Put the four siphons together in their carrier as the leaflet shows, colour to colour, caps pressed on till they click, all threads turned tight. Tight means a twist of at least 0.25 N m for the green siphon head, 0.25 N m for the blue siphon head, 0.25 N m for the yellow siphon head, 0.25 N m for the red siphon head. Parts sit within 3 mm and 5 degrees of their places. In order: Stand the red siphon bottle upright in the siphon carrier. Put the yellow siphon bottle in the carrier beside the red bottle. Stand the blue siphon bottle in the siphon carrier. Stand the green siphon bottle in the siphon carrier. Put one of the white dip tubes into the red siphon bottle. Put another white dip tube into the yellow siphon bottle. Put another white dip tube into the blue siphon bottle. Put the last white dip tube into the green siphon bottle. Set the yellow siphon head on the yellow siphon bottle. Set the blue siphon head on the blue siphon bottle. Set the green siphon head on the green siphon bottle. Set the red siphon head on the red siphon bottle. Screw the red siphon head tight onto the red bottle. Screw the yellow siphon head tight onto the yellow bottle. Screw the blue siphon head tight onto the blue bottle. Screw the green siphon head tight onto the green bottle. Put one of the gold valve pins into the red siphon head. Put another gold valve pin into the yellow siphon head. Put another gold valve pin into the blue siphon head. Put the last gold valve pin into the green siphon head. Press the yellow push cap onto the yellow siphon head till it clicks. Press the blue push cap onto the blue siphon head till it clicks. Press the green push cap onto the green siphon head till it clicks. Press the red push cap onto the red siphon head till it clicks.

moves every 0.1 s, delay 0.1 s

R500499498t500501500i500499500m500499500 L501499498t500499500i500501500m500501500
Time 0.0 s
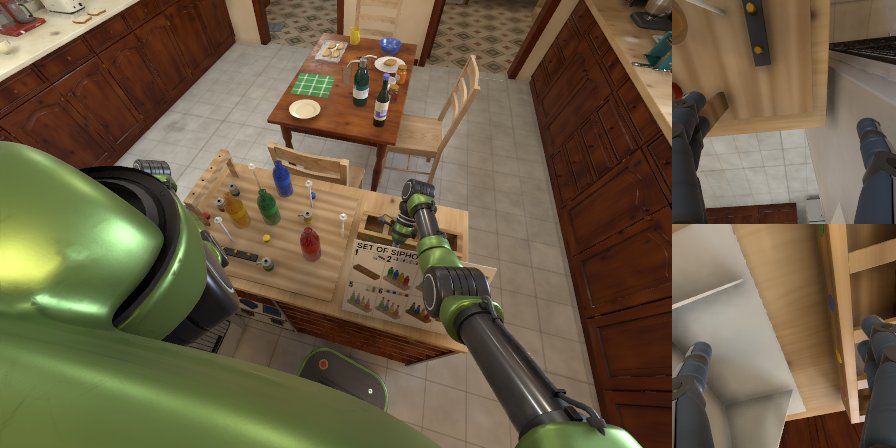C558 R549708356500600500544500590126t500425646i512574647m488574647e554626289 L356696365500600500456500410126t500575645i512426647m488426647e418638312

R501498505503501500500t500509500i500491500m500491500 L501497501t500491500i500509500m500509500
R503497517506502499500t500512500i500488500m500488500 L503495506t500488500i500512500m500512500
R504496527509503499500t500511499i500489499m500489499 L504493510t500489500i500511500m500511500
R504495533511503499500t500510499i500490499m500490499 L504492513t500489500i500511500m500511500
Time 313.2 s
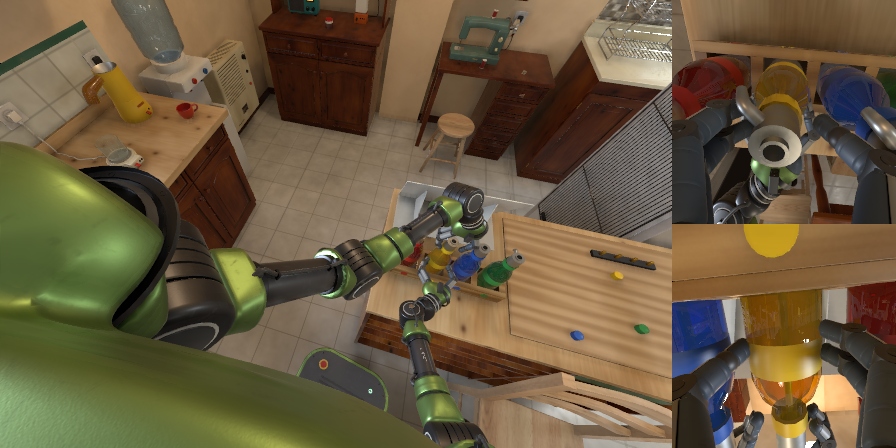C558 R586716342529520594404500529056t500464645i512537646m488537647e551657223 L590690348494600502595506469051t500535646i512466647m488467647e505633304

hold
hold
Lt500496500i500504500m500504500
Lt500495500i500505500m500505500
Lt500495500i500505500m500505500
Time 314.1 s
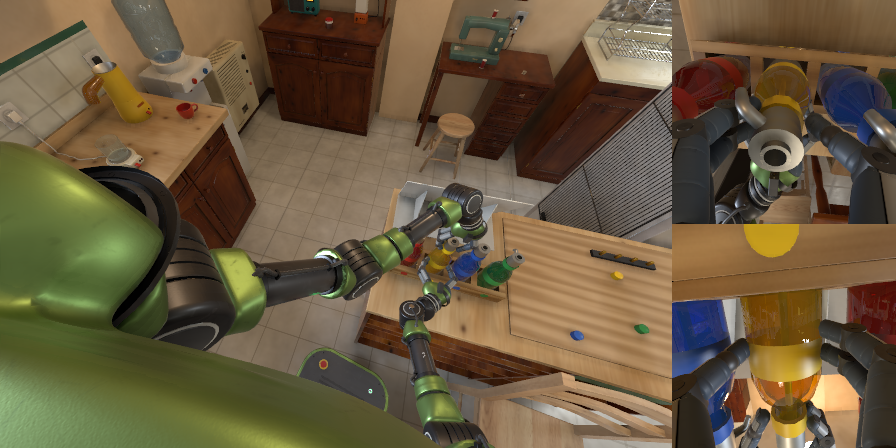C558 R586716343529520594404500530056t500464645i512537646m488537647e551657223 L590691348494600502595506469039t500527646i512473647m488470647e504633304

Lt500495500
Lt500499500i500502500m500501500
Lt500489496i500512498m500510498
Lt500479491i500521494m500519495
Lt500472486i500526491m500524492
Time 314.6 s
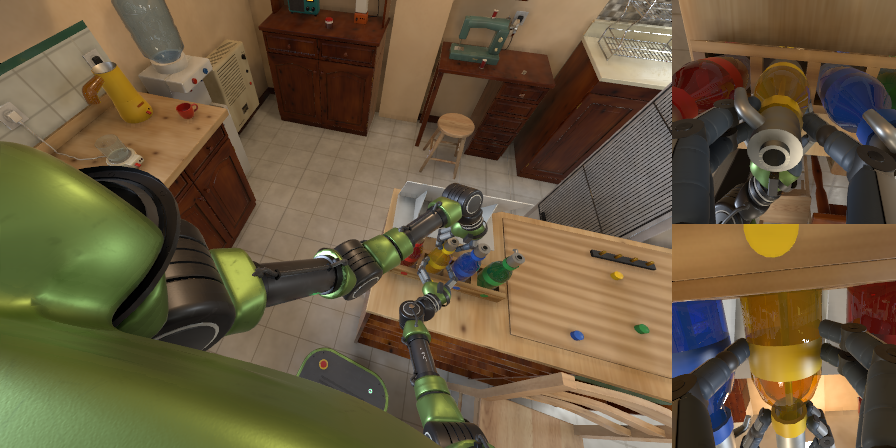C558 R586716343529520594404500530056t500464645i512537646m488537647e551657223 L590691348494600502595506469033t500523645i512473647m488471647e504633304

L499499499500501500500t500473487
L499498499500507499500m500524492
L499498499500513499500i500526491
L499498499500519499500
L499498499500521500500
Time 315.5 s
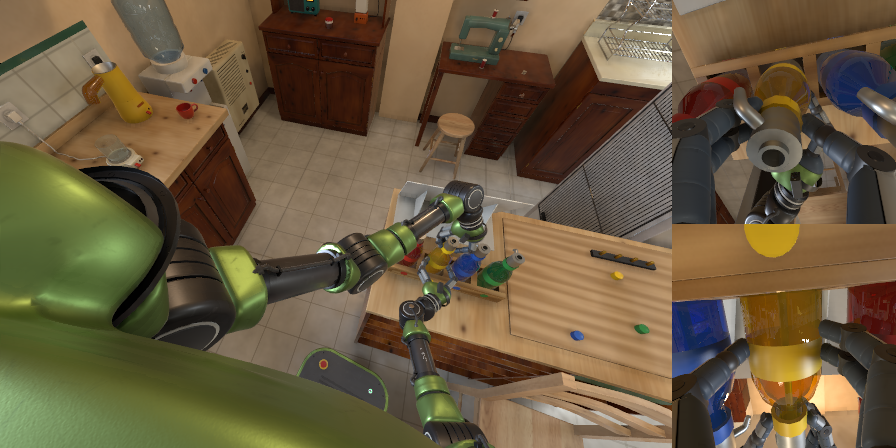C558 R586716342529520594404500530056t500464645i512537646m488537647e551657223 L590691348495600504582506443031t500521644i512474646m488472646e507630306

L498498499500523500500
L498498499500523500500
L499498499500523500500
L499498499500522500500
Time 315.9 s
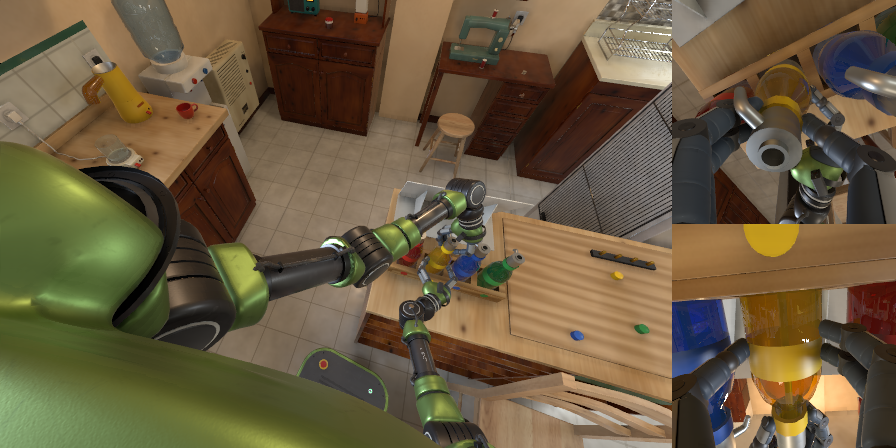C558 R586716343529520594404500530056t500464645i512537646m488537647e551657223 L590691348496600505565506424031t500522644i512474646m488472646e510626309

L498498499500522500500
L498498499500521500500
L498498499500516500500
hold
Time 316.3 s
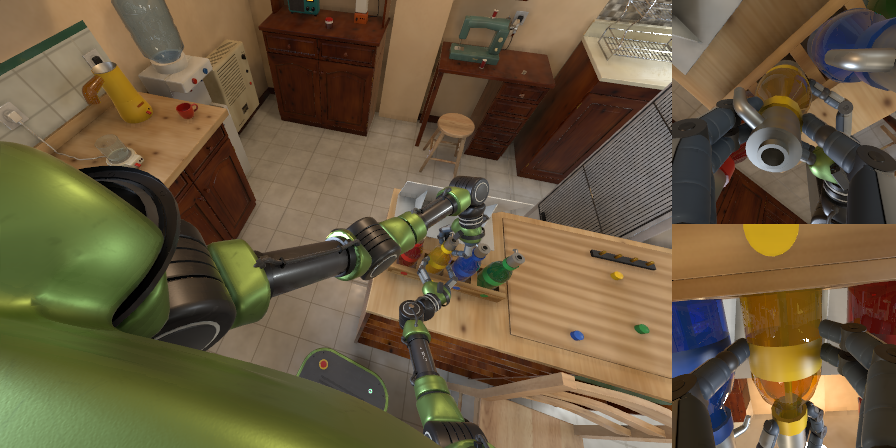C558 R586716343529520594405500530056t500464645i512537646m488537647e551657223 L590691348498600505545506411031t500522644i512474646m488472646e513621311

hold
hold
hold
hold
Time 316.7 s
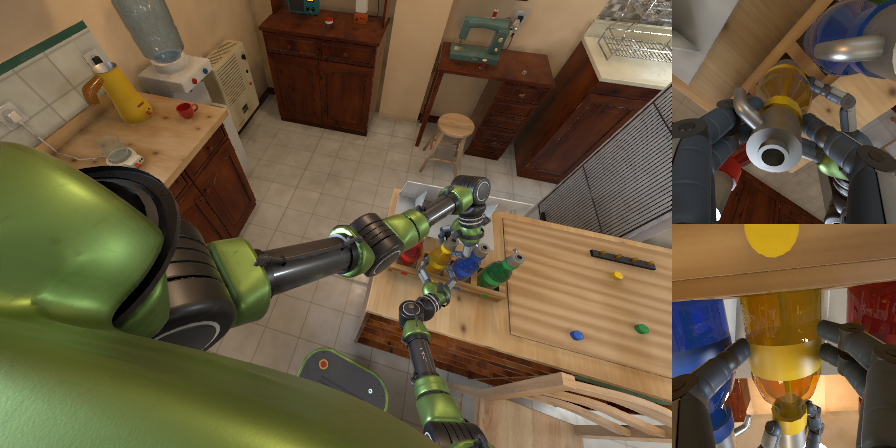C558 R586716342529520593405500530055t500464645i512535646m488537647e551657223 L590691348498600505538506408031t500522644i512474646m488472646e514619312

Lt500486495i500513496m500512497
Ri500476494m500474493 Lt500499500i500500501m500501500
Lt500501500i500499500m500499500
Lt500502500i500497500m500497500
Lt500503500i500496500m500496500
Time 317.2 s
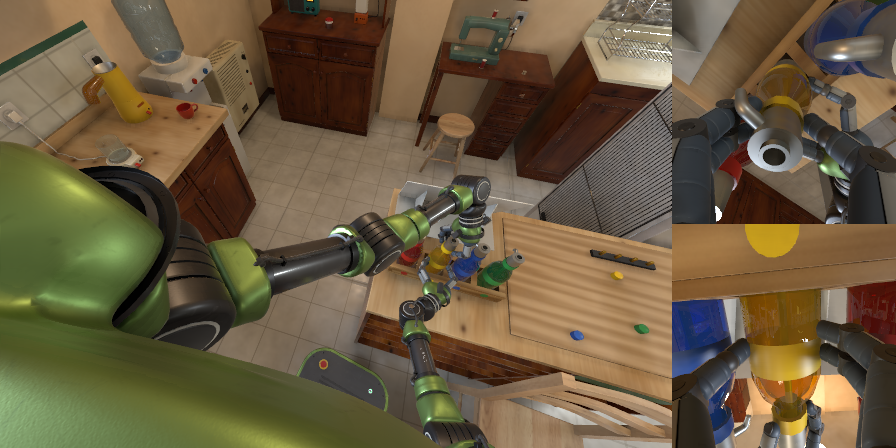C558 R586716342529520594404500530054t500464645i512534646m488537647e551657223 L590691348498600505538506408036t500525645i512473647m488470647e514619312

Lt500509500i500493500m500493500
Lt500510500m500495500
Lt500507500m500499500
hold
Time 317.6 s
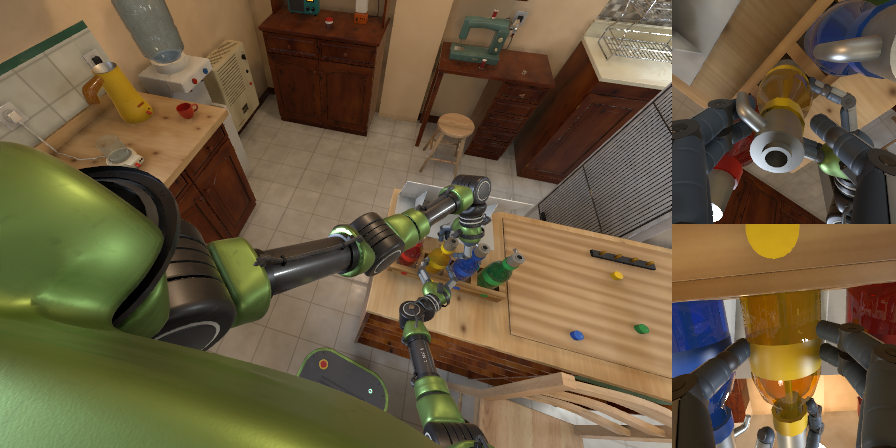C558 R586716342529520594404500529054t500464645i512534646m488537646e551657223 L590690348498600506538506408051t500534645i512467647m488465647e514619312

hold
L499492499
L499480499
L499469499500497500500
L498462499500493500500
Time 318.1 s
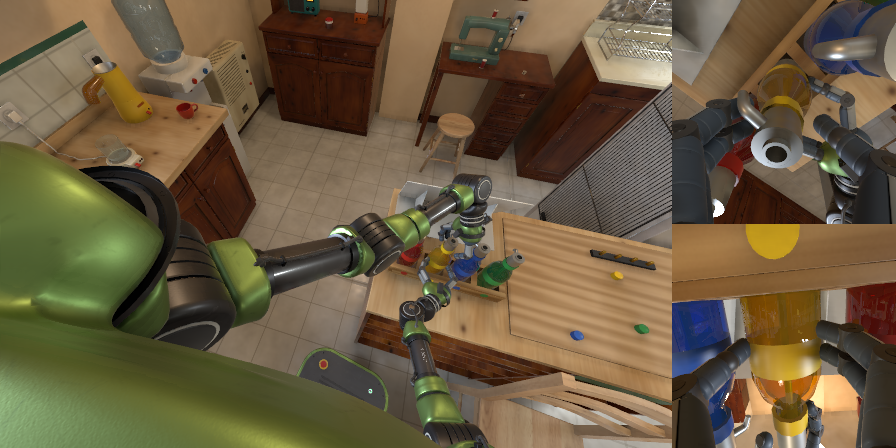C558 R586716342529520594404500529054t500464645i512534646m488537646e551657223 L590688348498600506538506408052t500535645i512466647m488466647e514619312

L498466499500488500500
L498476500500483500500
L498487500500479500500
L498495500500477500500
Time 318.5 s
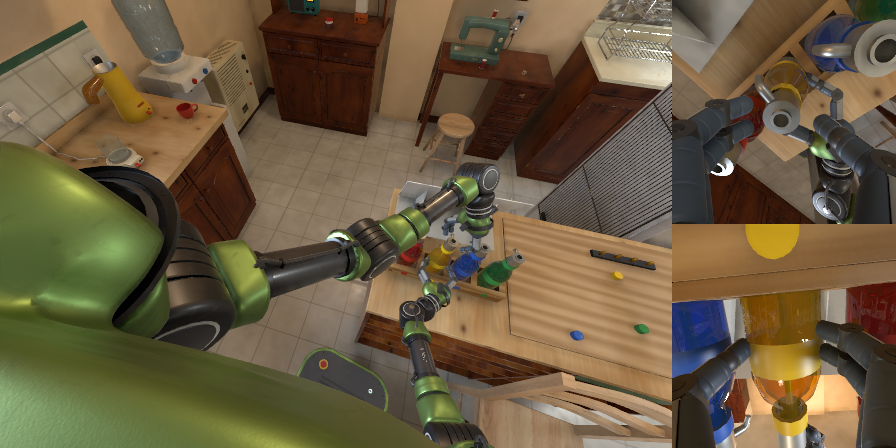C558 R586716342529520594404500529054t500464645i512534646m488537646e551657223 L590678348497600505548506412052t500535645i512465647m488466647e512623311

L499498500500476500500
L499500500500476500500
L499505500500477499500
L499512500500478499500
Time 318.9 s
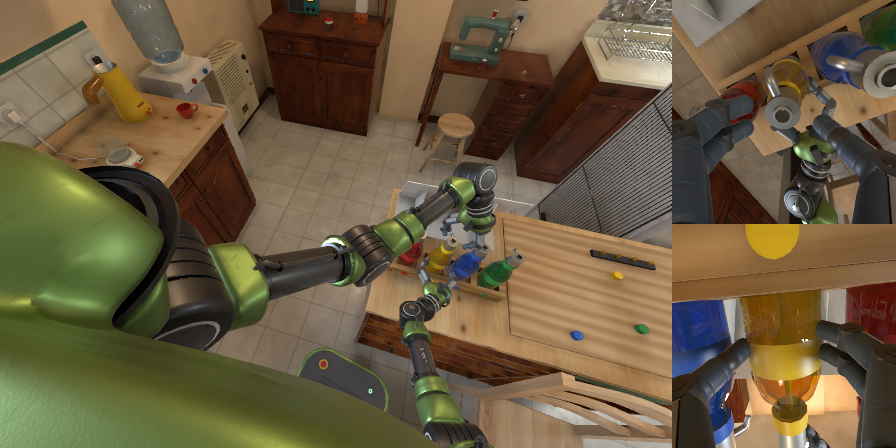C558 R586716342529520594404500529054t500464645i512534646m488537646e551657223 L590677348496600504569506428052t500535645i512465647m488466647e509626309

L498521500500483500500
L498527500500489500500
L498530499
L499527499
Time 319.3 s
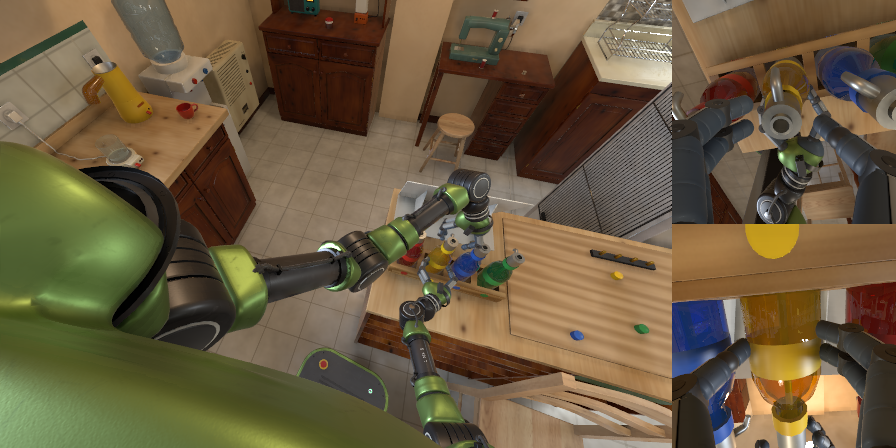C558 R586716342529520594404500529054t500464645i512534646m488537646e551657223 L590683349495600503582506443052t500535645i512465647m488466647e507629307

L499520499
L499511499
hold
hold
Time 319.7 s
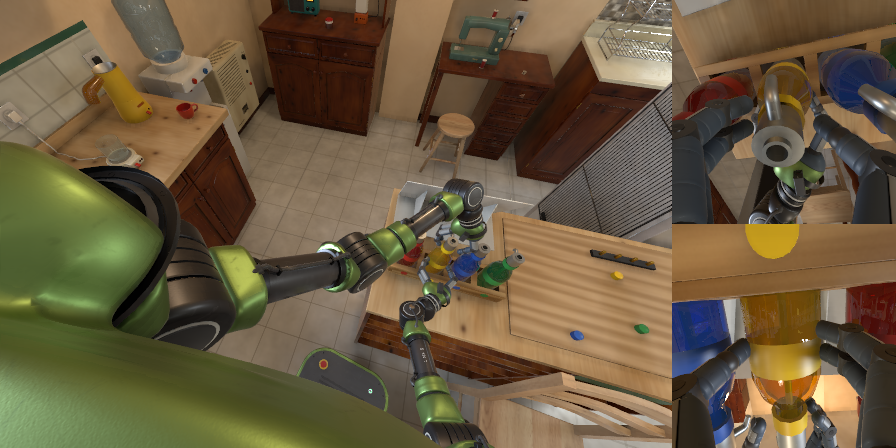C558 R586716342529520594404500529054t500464645i512534646m488537646e551657223 L589690349495600503583506445052t500535645i512465647m488466647e507630307

L499500500
hold
hold
Lt500496501i500505500m500504500
Lm500505500
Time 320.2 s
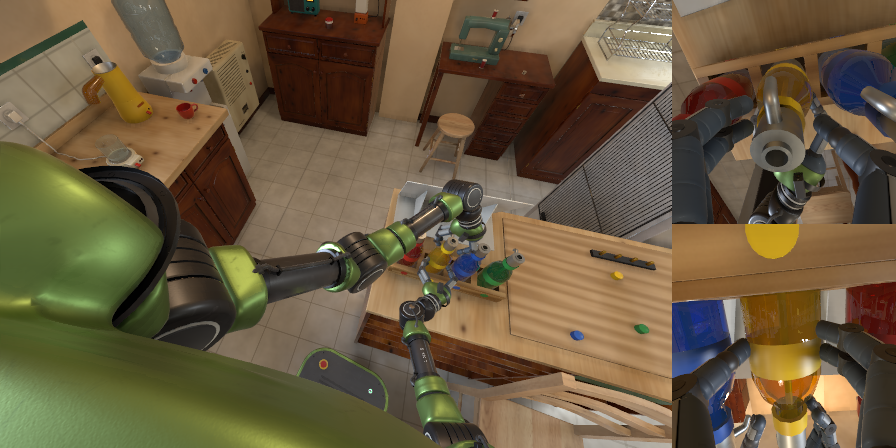C558 R586716342529520594404500529054t500464645i512534646m488537646e551657223 L590691349495600503583506445052t500535645i512465647m488466647e507630307

Lt500495500i500506500m500505500
Lt500495500i500506500m500505500
Lt500494500i500506500m500505500
Lt500495500i500506500m500505500
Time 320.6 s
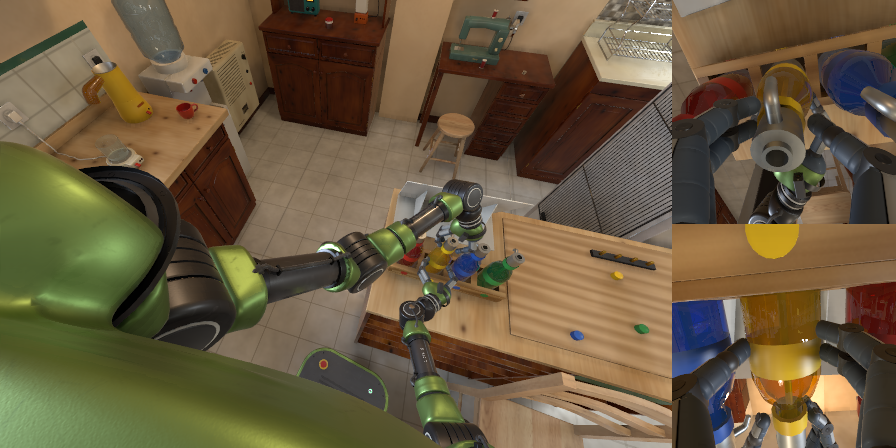C558 R586716342529520594404500529054t500464645i512534646m488537646e551657223 L590691349495600503583506445040t500529646i512473647m488471647e507630307

Lt500495500i500506500m500500499
Lt500499499i500501499m500501499
Lt500488496i500509497m500510497
Lt500479492i500516494m500518495
L499499499500501500500t500479492i500517494m500518495
L499498499500507500500
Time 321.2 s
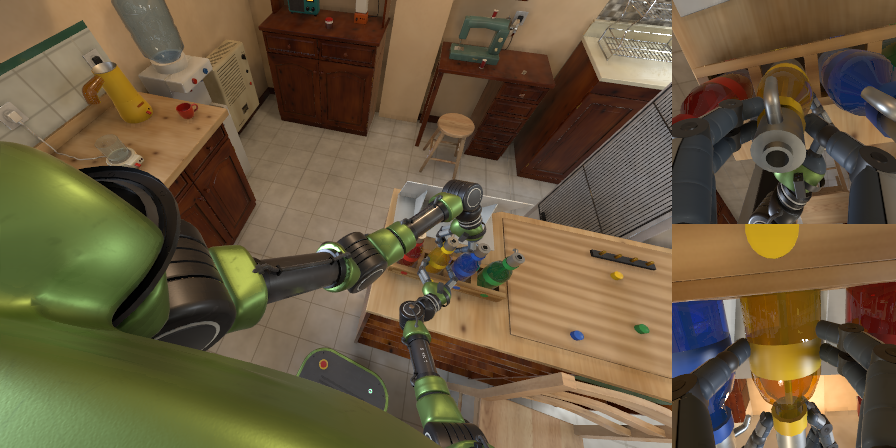C558 R586716342529520594404500529054t500464645i512534646m488537646e551657223 L589691349495600503583506445032t500524645i512476646m488474646e507630307

L499498499500514500500i500516495
L499498499500519499500t500479492i500517494m500518495
L498498499500522499500t500476490i500520493m500520494
L498498499500523499500t500473489i500522492m500522493
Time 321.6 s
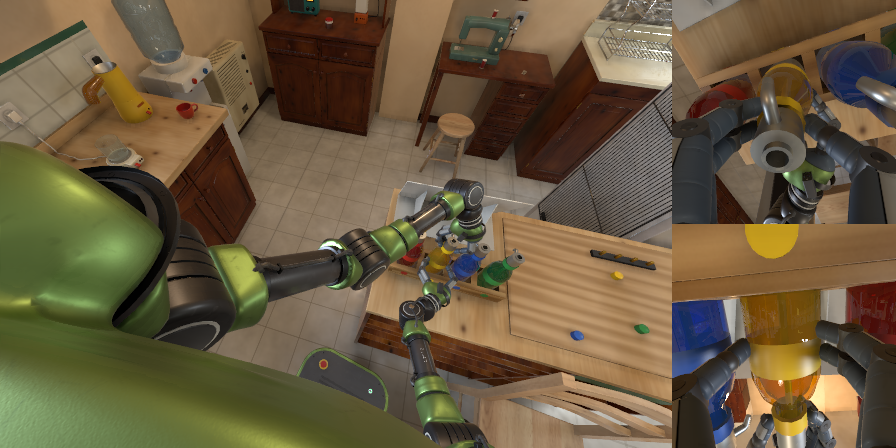C558 R586716342529520594405500530053t500464645i512533645m488537646e551657223 L590691349496600504574506433032t500524645i512476646m488474646e508628308

R499499500500500500500t500526493i500479495m500475493 L499499499500497500500t500472488i500523492m500523493
Rt500519496i500483496m500480495 Lt500473488m500524492
Rt500512498i500487498m500484497
Rt500509499i500492499m500488498
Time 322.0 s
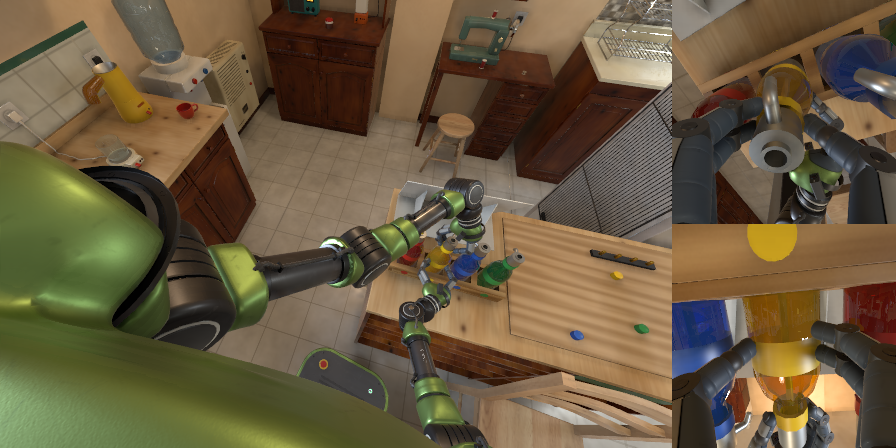C558 R586716342529520594404500529046t500468645i512530645m488533645e551657223 L590691349496600504572506431031t500523644i512476646m488473646e509627309

Rt500505499i500496499m500493499
R499499500500500500500t500502499i500500501m500497500
Rt500501500i500501501m500499501
hold
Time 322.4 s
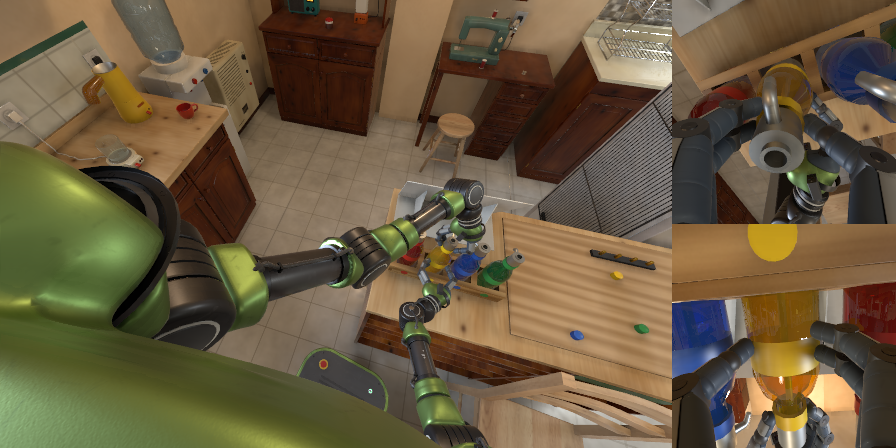C558 R586716342529520594404500529048t500466645i512530645m488533645e551657222 L590691349496600504574506433031t500523644i512476646m488473646e508627309

hold
R499499499t500506499i500497499m500496500
hold
Ri500497500m500495500
hold
Rt500505500
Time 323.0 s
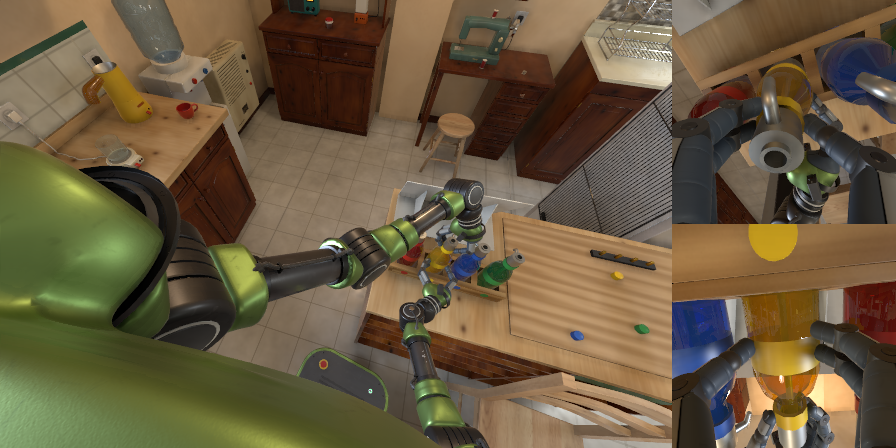C558 R586716341529520594404500529048t500467645i512530646m488533646e551657222 L589691349496600504574506433031t500523644i512476646m488473646e508628308

Rt500503500i500499500m500497500
Rt500500499i500500499m500500499
Rt500498500i500502500m500502500
Rt500497500i500503500m500503500
Rt500496500i500504500m500504500
Rt500493500i500508500m500507500
Rt500488500i500514500m500512500
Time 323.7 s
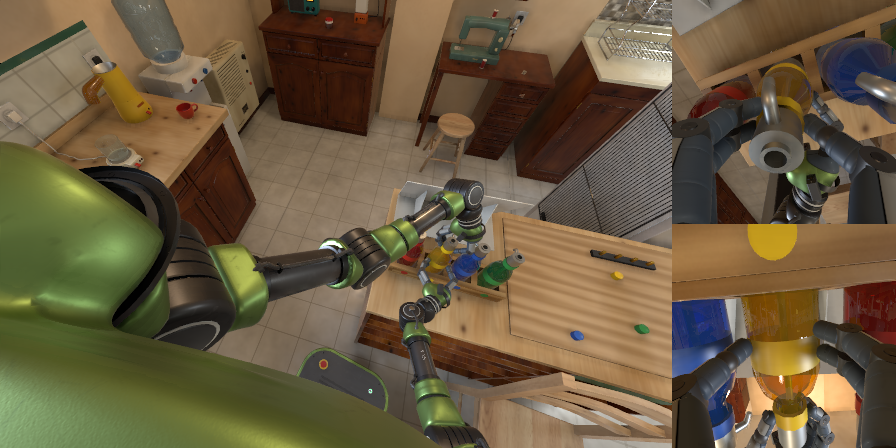C558 R586716341529520594404500529055t500463645i512534646m488537646e551657222 L589691349496600504574506433031t500523644i512476646m488473646e508628308

Ri500513501m500510501
hold
Rt500497500
hold
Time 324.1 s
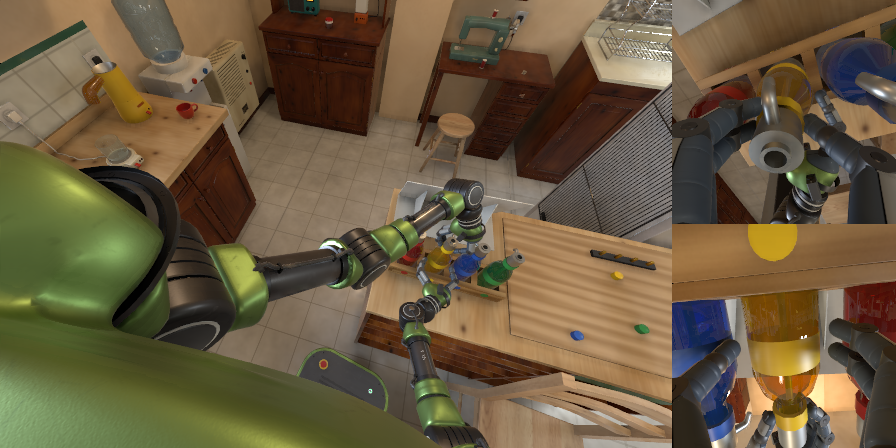C558 R586716341529520594404500529078t500451645i512547647m488547647e551657222 L589691349496600504574506433031t500523644i512476646m488473646e508628308

hold
L499497499500498500500
L498495499500494499500
L498493499500490499500
L498493499500486499500
L498494500500485499500
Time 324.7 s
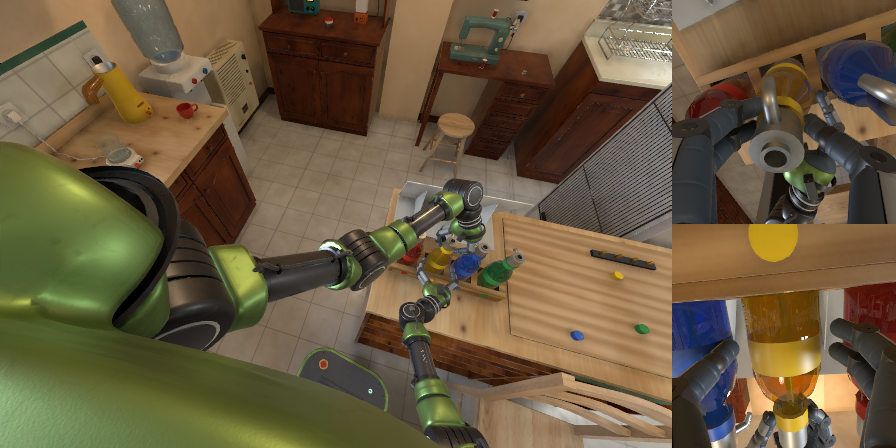C558 R586716341529520594404500529079t500451645i512548647m488547647e551657221 L589691348496600504577506437031t500523644i512476646m488473646e507629307

L498495499500487499500
L498497499500490499500
L498500499
L498502499
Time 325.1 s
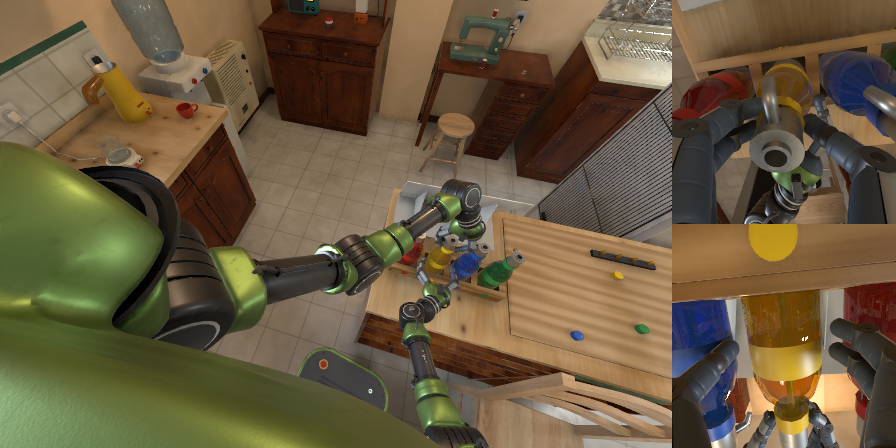C558 R586716341529520594404500529079t500451645i512548647m488547647e551657221 L589690348496600503586505449031t500523644i512476646m488473646e505631306

hold
L499499499
hold
hold
R497499493 Lt500485495i500514496m500514496
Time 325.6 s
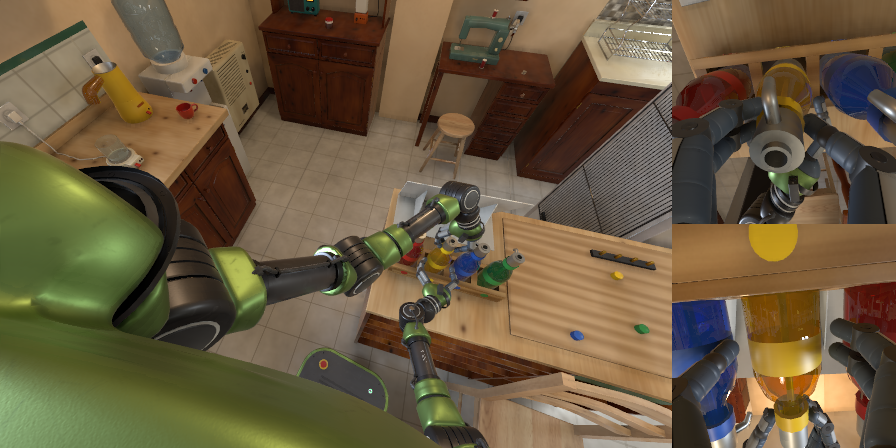C558 R586716341529520594404500529079t500451645i512548647m488547647e551657222 L589691348496600503587505451031t500523644i512476646m488473646e505632306

R493499485 L498497500t500499500i500501500m500501500
R485499475500501500500 L498488500t500501500i500499500m500499500
R477499469 L498477499t500502500i500497500m500497500
R464499476 L499465499500500500500t500502500i500496500m500497500
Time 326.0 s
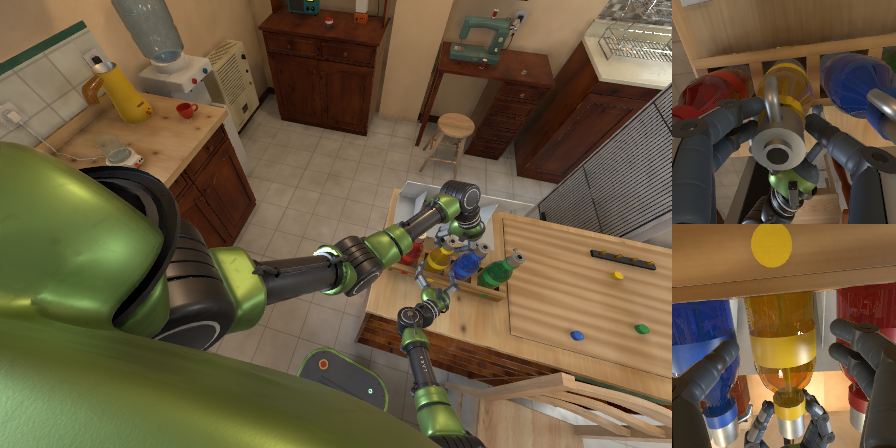C558 R583716336529521593405500530079t500451645i512548647m488547647e551657218 L589689348496600503587505451036t500526645i512475647m488472647e505632305

R453500487 L498458499t500507500i500492500m500493500
R447500497 L495452500500498502500t500516500i500485500m500486500
R447500501 L490451500500496503500t500520501i500481500m500482500
R453500502 L479460500501490505500m500487500
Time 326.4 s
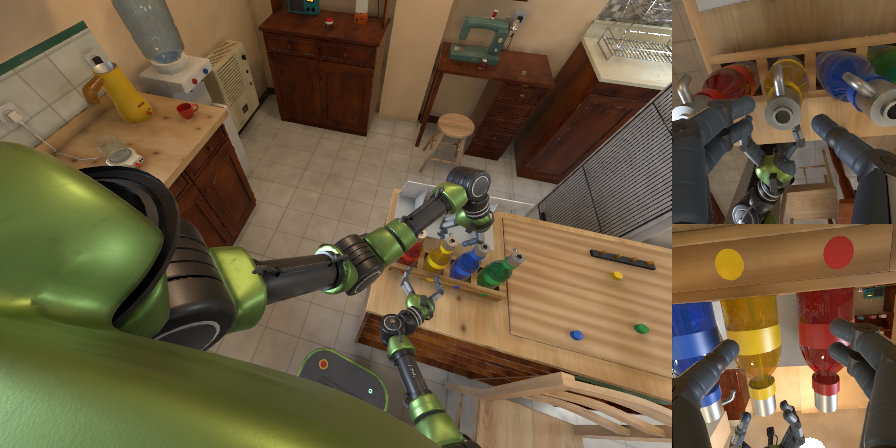C558 R569716332530520593405500530079t500451645i512548647m488547647e552657215 L588676349495600503588506452057t500537645i512464647m488462647e505631307

R461499502 L468473500503484507500
R475499501 L460484500504480509500t500503500
R486499499 L457489500504479510500
L457493500503478511500i500499500
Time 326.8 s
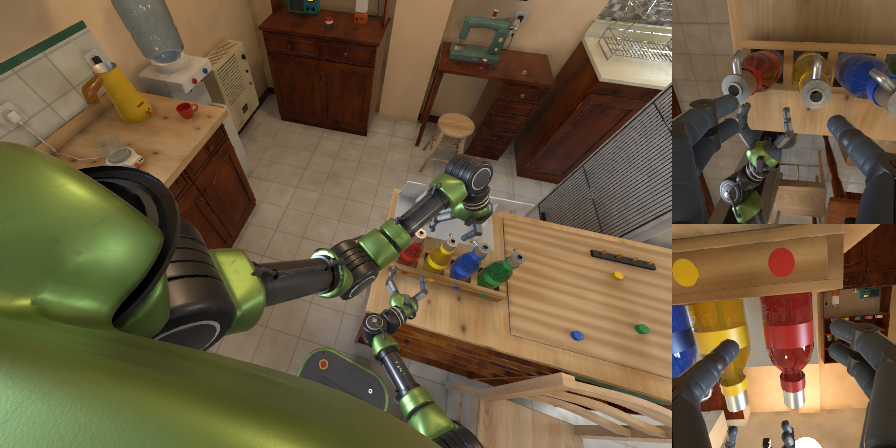C558 R558716332530520593405500530079t500451645i512548647m488547647e551657219 L579667349487599504594513468078t500548646i512453647m488452647e503634304

L457495501502478511500t500501500
L457496501501478511500
L457496502501478511500
L457496502500478511500
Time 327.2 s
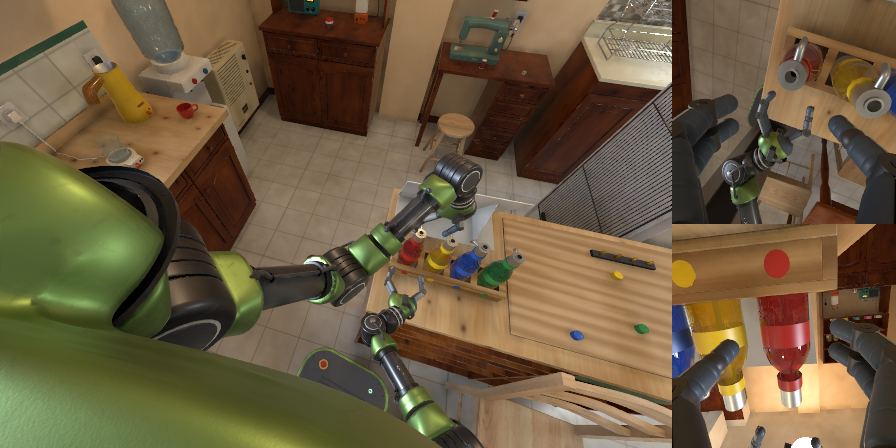C558 R557716333530520593405500530079t500451645i512548647m488547647e551657219 L565665350475597502596525491079t500549646i512452647m488452647e498639302

L457497501500478511500
L459498501499479511500
L462500501499481510500
L468502501499484509500
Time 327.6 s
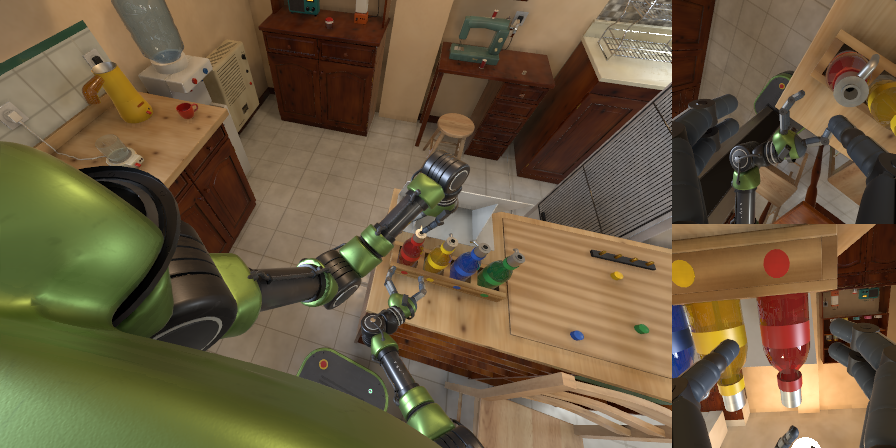C558 R557716333530520593405500530079t500451645i512548647m488547647e552657219 L551665350464593494592536514079t500549646i512452647m488452647e494641302

L475503500499487507500
L483503500
hold
hold
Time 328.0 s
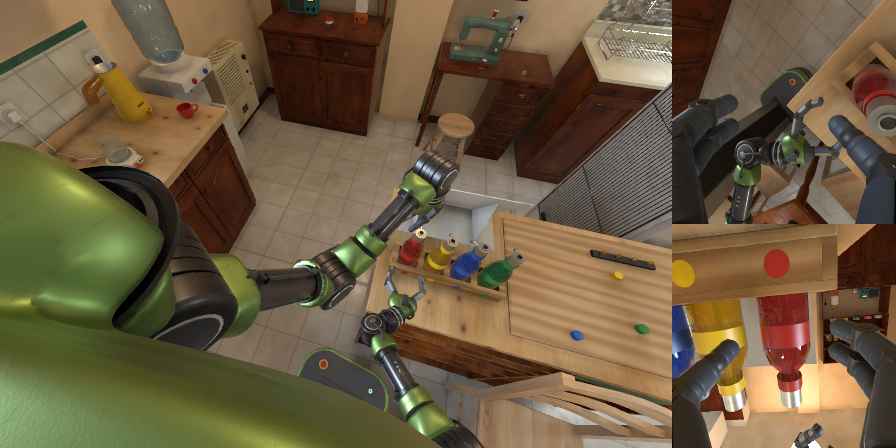C558 R557716333530520593405500530079t500451645i512548647m488547647e552657219 L543666350459590488586543526079t500549646i512452647m488452647e491643301

hold
hold
B500499500
B502493500
B504481500
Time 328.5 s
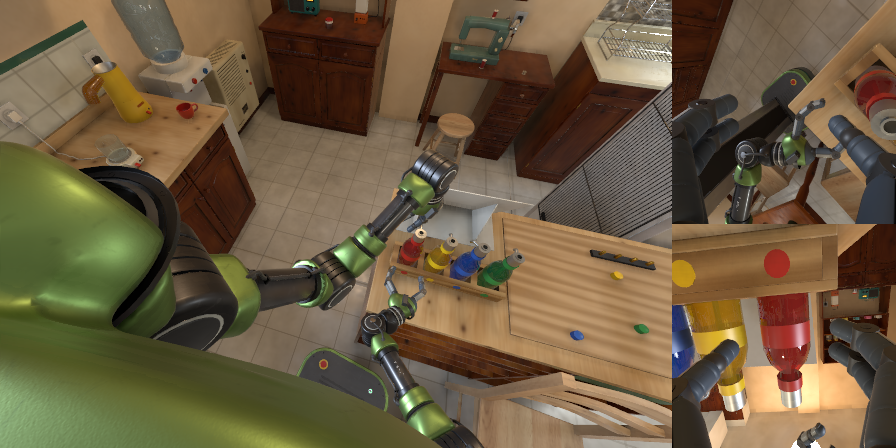C558 R557716332530520593405500530079t500451645i512548647m488547647e552657219 L543666350459590487586543526079t500549646i512452647m488452647e491643301

B507468501
B509457501
B511449500
B511444500
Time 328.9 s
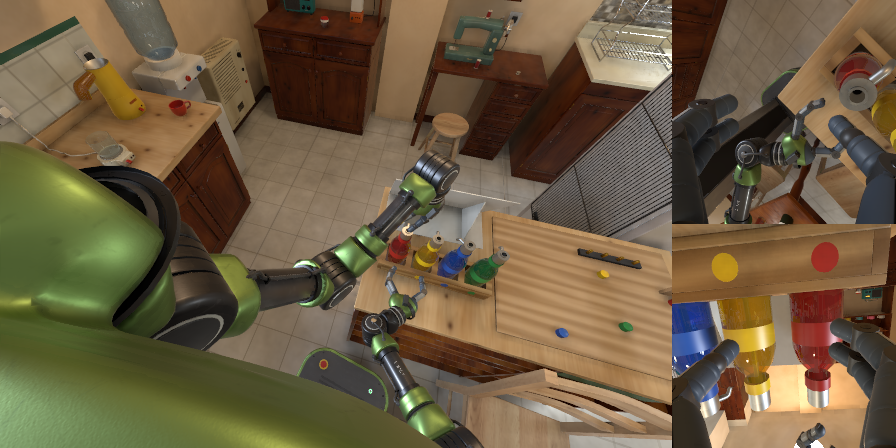C558 R559716332530520593405500530079t500451645i512548647m488547647e551657219 L545666350459590487586543526079t500549646i512452647m488452647e491643302

B511444501
R497499500 B511448501
B510455501
B508465500
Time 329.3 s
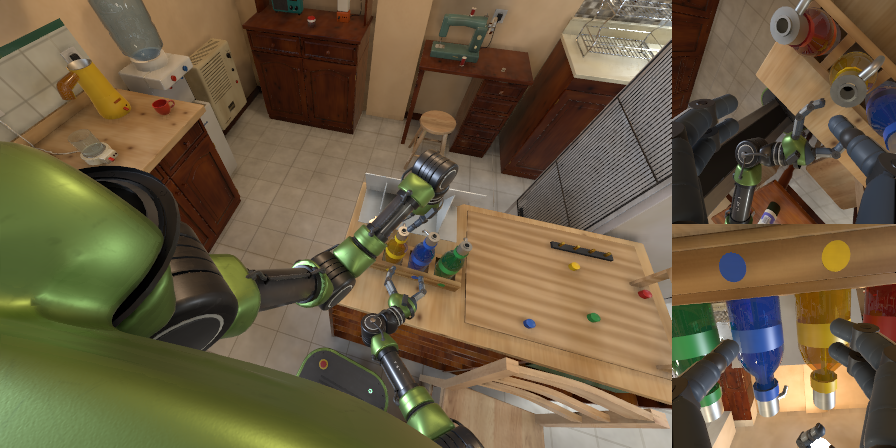C558 R556716333529520593405500530079t500451645i512548647m488547647e547657220 L542666351458590488586544526079t500549646i512452647m488452647e486643303

B505477500
B502489500
hold
hold
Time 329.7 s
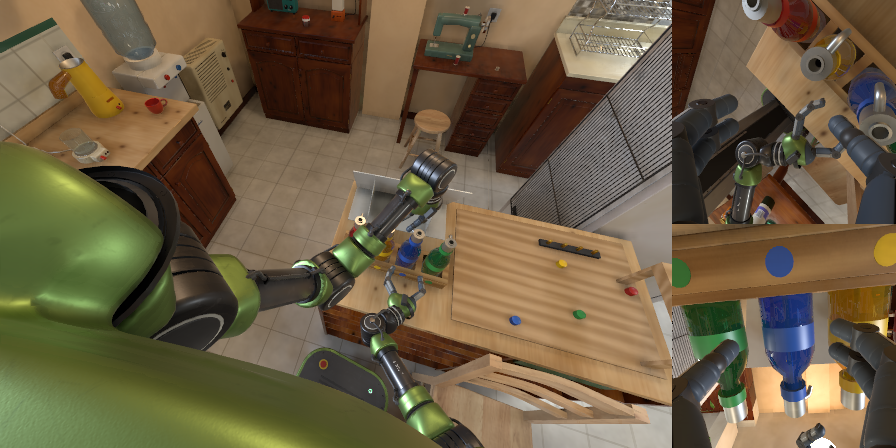C558 R556716333529520593405500530079t500451645i512548647m488547647e549657220 L542666351458590487586544526079t500549646i512452647m488452647e488643302

hold
hold
hold
hold
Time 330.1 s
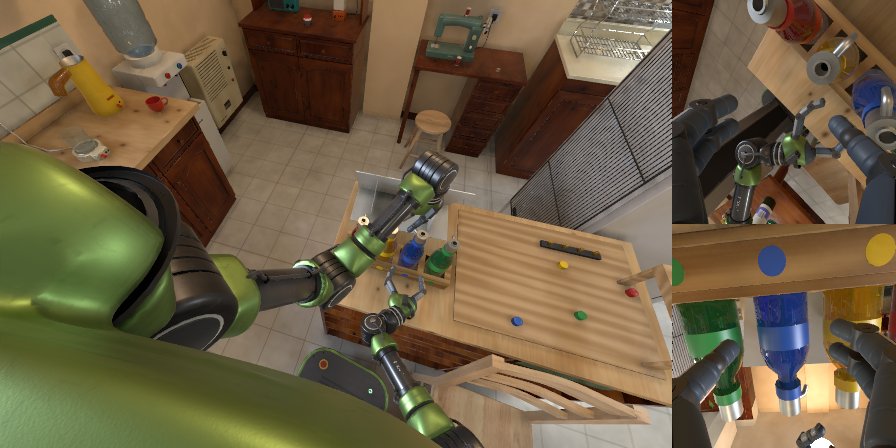C558 R558716333530520593405500530079t500451645i512548647m488547647e552657219 L543666350459590487586543526079t500549646i512452647m488452647e492643301

hold
hold
hold
L498499499
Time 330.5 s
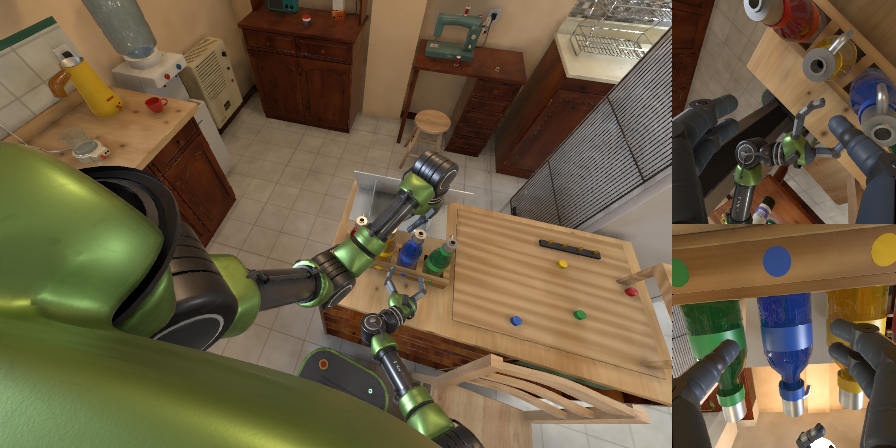C558 R557716333530520593405500530079t500451645i512548647m488547647e551657219 L543666350458590487586543526079t500549646i512452647m488452647e490643301

hold
hold
R502499505 L501511501
R504499512 L501522503500501500500
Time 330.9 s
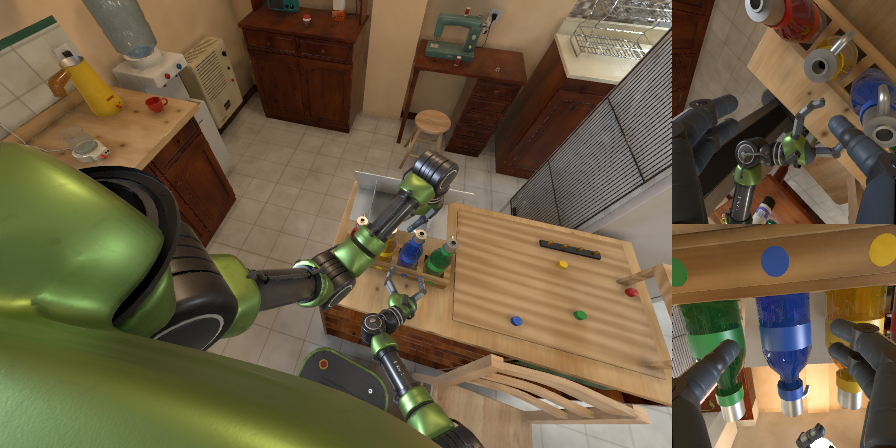C558 R557716333530520593405500530079t500451645i512548647m488547647e552657219 L543666350459590487586543526079t500549646i512452647m488452647e491643301

R507499522 L500529504
R508499528 L500528505
R509499530501500500500 L500520503
R508499527
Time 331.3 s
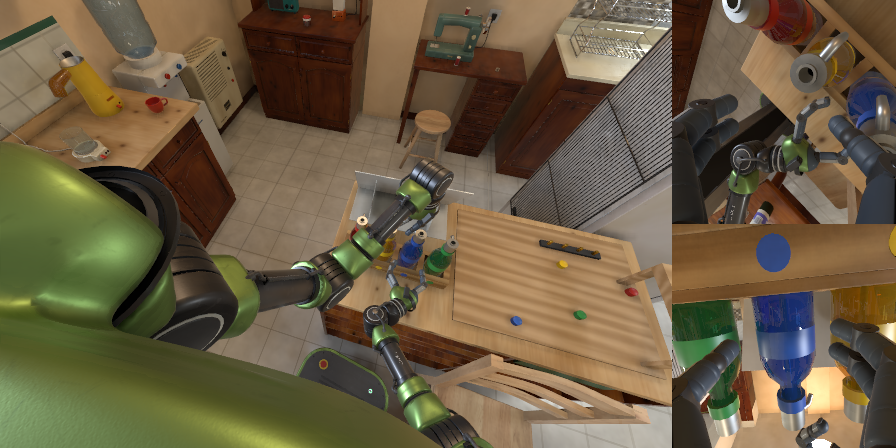C558 R560716340529520593405500530079t500451645i512548647m488547647e550657224 L544674352458590487586544526079t500549646i512452647m488452647e490644301

R507499522
R506499517
R504499512
R503499510
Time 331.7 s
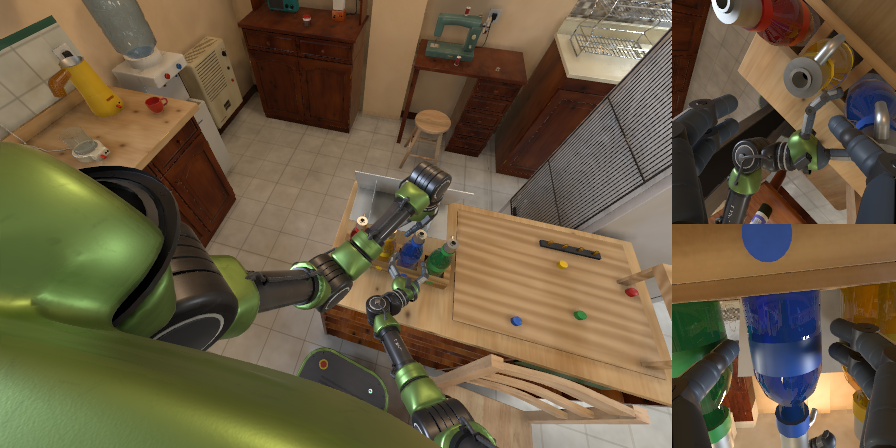C558 R562716347529519594405500530079t500451645i512548647m488547647e548657231 L544676352458590488586543526079t500549646i512452647m488452647e489644300

L499500499
hold
hold
hold
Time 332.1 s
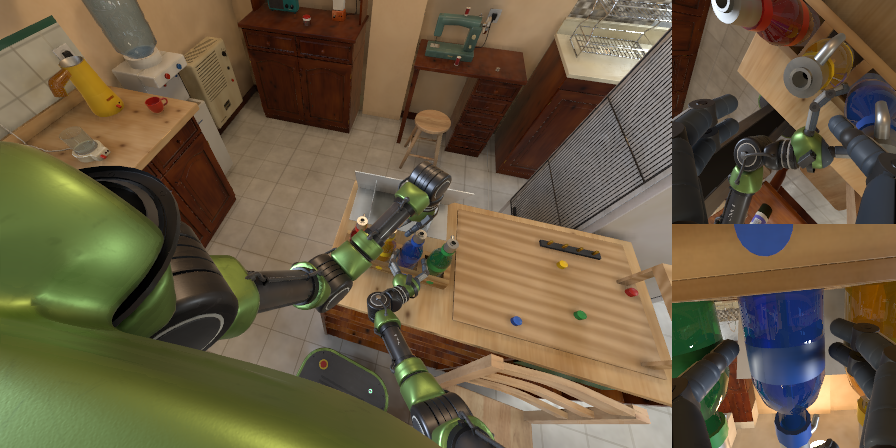C558 R563716349529520594405500530079t500451645i512548647m488547647e548656233 L544676352458590488586543526079t500549646i512452647m488452647e489644300

hold
Rt500506500i500495500m500495500
hold
Rt500506500i500495500m500495500
Rt500505500i500495500m500495500
Rt500505500i500495500m500495500
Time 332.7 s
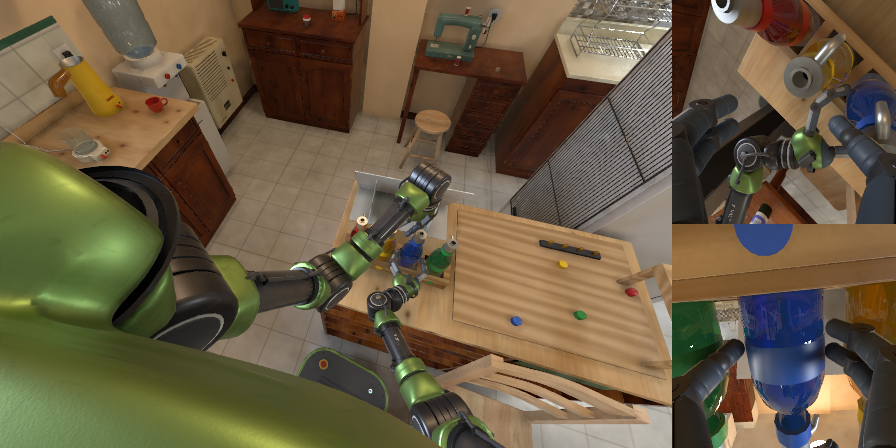C558 R563716349529520594405500530069t500457645i512543647m488543647e548656233 L544676352458590488586543526079t500549646i512452647m488452647e489644300

Rt500505500i500495500m500495500
Rt500501500i500499500m500499500
Rt500512499i500491499m500491499
Rt500524495i500482497m500482497
Rt500532491i500475495m500475495
L501500502
Rt500531491i500474495m500473495 L503501508
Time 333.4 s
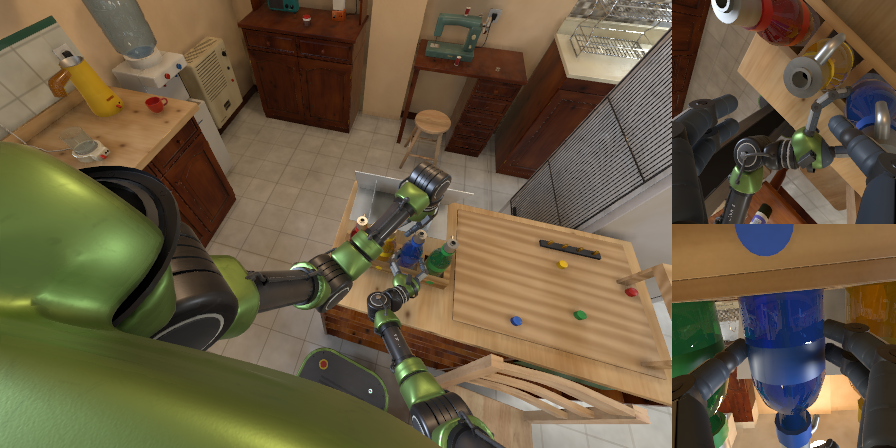C558 R563716349530520593405500530060t500462645i512539647m488540647e547656233 L544676352458590488586543526079t500549646i512452647m488452647e489644300

Ri500474494 L508502515
L515501520
L523500520
L529500514
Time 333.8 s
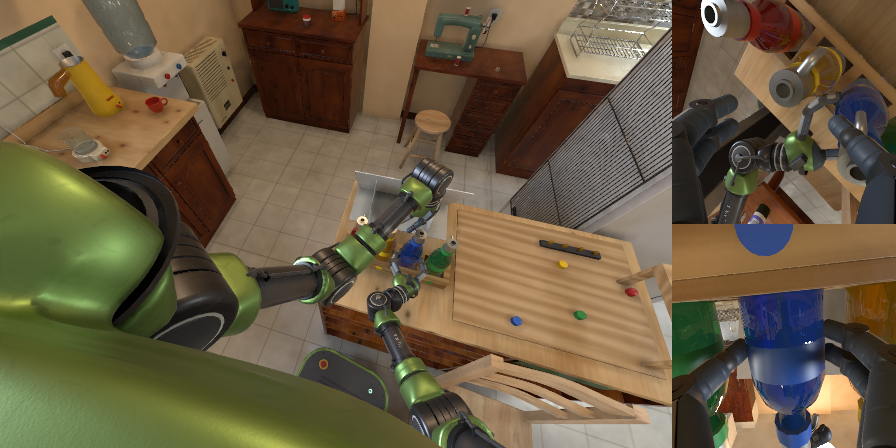C558 R563716349530520593405500530060t500462645i512539646m488540647e548656233 L547677357458590487586544525079t500548646i512452647m488452647e492642303

L532500505
L533500494
L530500484t500502499
L524500476
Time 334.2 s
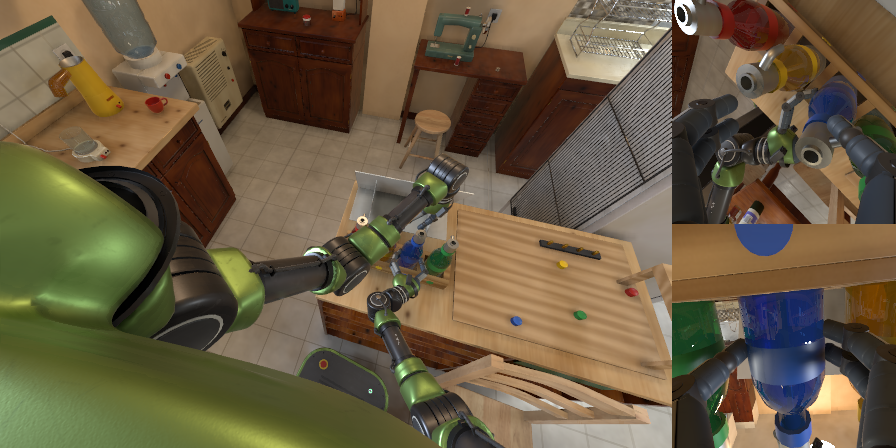C558 R563716349530520593405500530060t500462645i512539646m488540647e548656233 L557677359458590487586544525078t500548646i512452647m488452647e499636307

L515500470t500503499
L506499466
L495499465
L485500468
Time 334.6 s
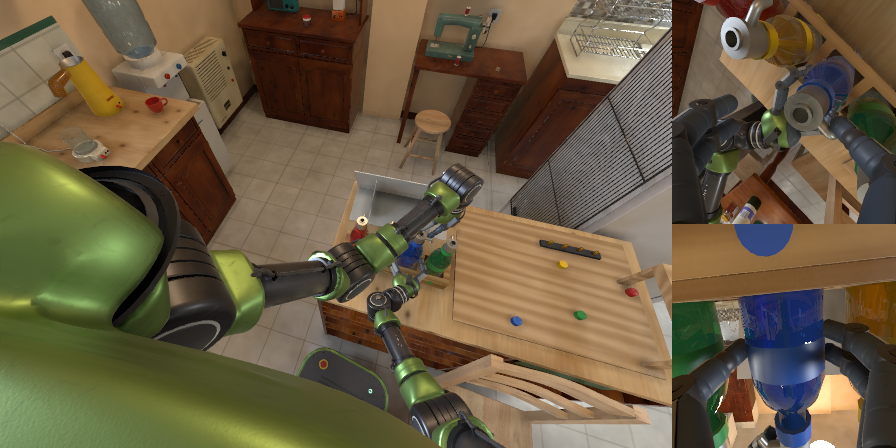C558 R562716349530520593405500530060t500462645i512539646m488540647e547656233 L562677350458590488586543526081t500550645i512452647m488452647e501636303

L476500474t500500501
L470500482t500499501
L466500492t500498501
L465500502t500496501
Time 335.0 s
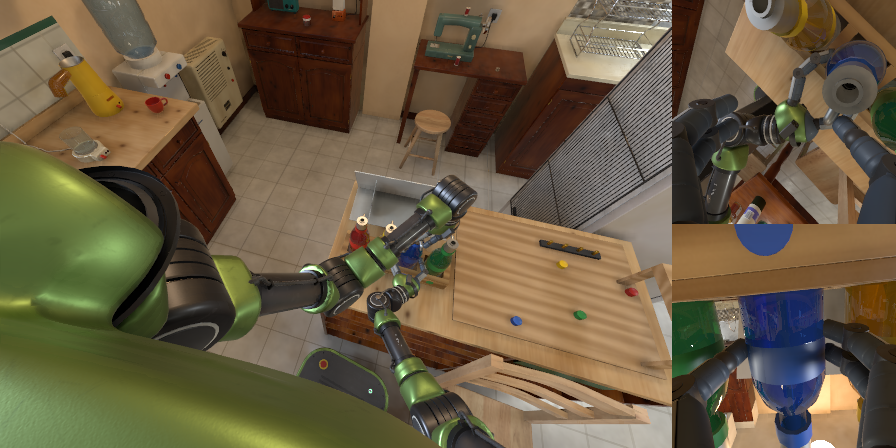C558 R563716349530519594405500530060t500462645i512539646m488540647e547656233 L555677342459590488587543526083t500552645i512452647m488452647e495642298

L468500512
L473500521t500496500
L481500528
L491500532
